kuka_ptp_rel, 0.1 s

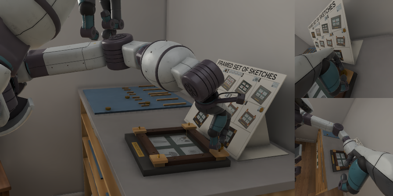R joints 140 98 -44 120 132 -103 -4, 342 -444 384, 0 0 -100, 71 71 0, 16, tips 24 32 133, 26 84 135, 8 55 93. L joints 137 -21 -97 65 72 -105 121, 712 -364 57, 1 1 -100, -77 -64 -1, 9, tips 24 -36 133, 27 -75 135, 9 -56 78. Torso joints 281. Base. Camera 167 -1109 427, 38 90 -24, 92 -39 0

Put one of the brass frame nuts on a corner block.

R: GRIP(16.4)
L: PTP_REL {A1 -0.03, A2 -0.02, A3 -0.01, A4 -0.11, A5 -0.03, A6 0.04, A7 -0.08}
L: GRIP(0.0)
